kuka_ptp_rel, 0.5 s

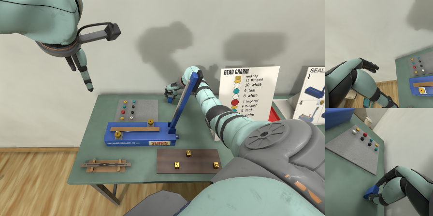R joints 33 33 18 47 76 -82 -41, 537 -458 43, 0 0 -100, 84 54 0, 11, tips 13 23 105, 13 57 106, 5 37 62. L joints 128 31 -92 98 114 -89 121, 434 -75 426, 0 0 -100, -100 0 0, 81, tips 13 10 103, 18 -89 104, 3 -90 105. Torso joints 335. Base. Camera 80 -49 662, 52 -40 -76, -59 -81 3

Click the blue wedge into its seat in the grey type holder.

R: PTP_REL {A1 -0.31, A2 0.05, A3 -0.07, A4 1.44, A5 0.18, A6 -0.88, A7 1.31}
R: GRIP(0.0)
R: SET_thumb({thumb_x 1.0, thumb_y 12.2, thumb_z -4.6})
R: SET_index({index_x 2.1, index_y -12.4, index_z -3.9})
R: SET_middle({middle_x 0.1, middle_y -0.1, middle_z -3.5})
L: PTP_REL {A1 0.01, A2 0.03, A3 0.00, A4 0.05, A5 0.00, A6 0.00, A7 0.03}
